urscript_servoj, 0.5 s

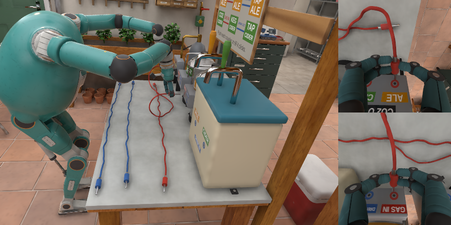R joints 90 65 -59 101 77 -88 -31, 563 -225 884, 20 -3 -98, 6 100 -2, 10, tips 0 -16 129, 12 12 130, -12 11 130. L joints 101 60 -72 86 84 -79 -49, 617 198 884, 20 -3 -98, 15 99 0, 11, tips 0 15 129, 12 -13 131, -12 -12 130. Torso joints 413. Base. Camera 277 -1194 1359, 25 83 -49, 97 -24 8
servoj([1.5755, 1.1416, -1.0318, 1.7594, 1.3491, -1.5405, -0.5483]) # right
rq_move(234) # right
set_thumb([0.000, -0.016, 0.129]) # right
set_index([0.012, 0.012, 0.130]) # right
set_middle([-0.012, 0.011, 0.130]) # right
servoj([1.7602, 1.0427, -1.2532, 1.4981, 1.4643, -1.3820, -0.8618]) # left
rq_move(233) # left
set_thumb([0.000, 0.015, 0.129]) # left
set_index([0.012, -0.013, 0.131]) # left
set_middle([-0.012, -0.012, 0.130]) # left
set_torso([0.413])
set_base([0.000, 0.000, 0.0000])

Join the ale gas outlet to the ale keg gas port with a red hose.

servoj([1.5835, 1.1199, -1.0348, 1.7391, 1.3422, -1.5425, -0.5450]) # right
rq_move(255) # right
set_thumb([0.000, 0.002, 0.118]) # right
set_index([0.012, -0.003, 0.122]) # right
set_middle([-0.012, -0.003, 0.122]) # right
servoj([1.7643, 1.0278, -1.2521, 1.4661, 1.4649, -1.3828, -0.8823]) # left
rq_move(255) # left
set_thumb([0.000, 0.003, 0.123]) # left
set_index([0.012, -0.002, 0.124]) # left
set_middle([-0.012, -0.002, 0.125]) # left
